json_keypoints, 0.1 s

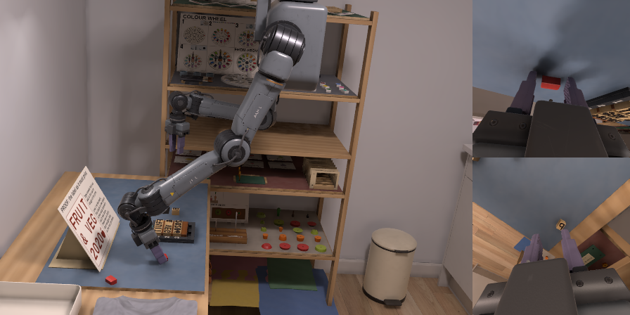R 400 -267 201, 0 0 -100, 82 -57 0, 33. L 375 298 31, -42 -18 -89, 40 -92 0, 46. Base. Camera 162 1800 920, -1 -94 -33, -100 -2 8
{"right": {"points": [400.2, -267.4, 320.8, 378.0, -252.3, 200.9, 421.4, -282.4, 200.7]}, "left": {"points": [425.5, 320.4, 137.3, 388.4, 268.0, 30.6, 362.2, 328.9, 30.4]}, "base": [0.0, 0.0, 0.000]}

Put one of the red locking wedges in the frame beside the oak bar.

{"right": {"points": [400.1, -267.5, 320.8, 377.9, -252.3, 200.9, 421.3, -282.5, 200.7]}, "left": {"points": [425.4, 320.0, 137.5, 383.9, 277.9, 30.8, 366.6, 318.1, 30.6]}}
